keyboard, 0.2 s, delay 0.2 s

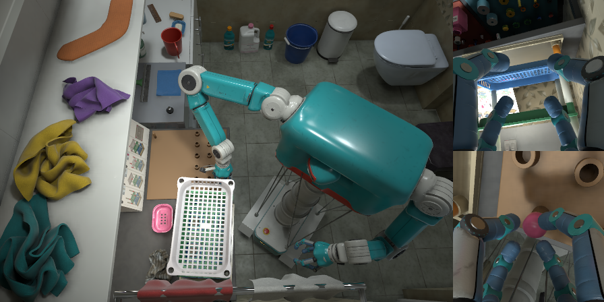R 2 1254 428, 0 95 -30, 51 26 82, 27, tips 0 -20 123, 21 0 123, 0 20 124, -21 0 124. L 287 1117 98, -65 76 1, 39 34 -85, 50, tips 0 32 123, 32 0 123, 0 -32 123, -32 0 123. Base. Camera 1316, 1 91 42, 100 -1 0

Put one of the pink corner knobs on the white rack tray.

R> f3 s1 x23 thumb 0 6 -2 index -7 0 -3 middle 0 -7 -3 ring 7 0 -2
